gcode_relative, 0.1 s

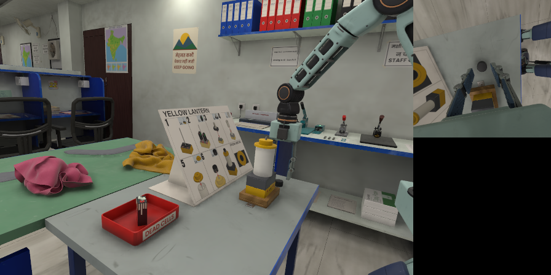R 433 -127 54, 0 -1 -100, -100 7 0, 50. Base. Camera 317 721 337, 44 -88 -21, -89 -46 6

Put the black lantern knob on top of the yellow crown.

G91 G1 X0.9 Y0.4 Z-9.3 A0.0 B0.0 C0.0 S45.9
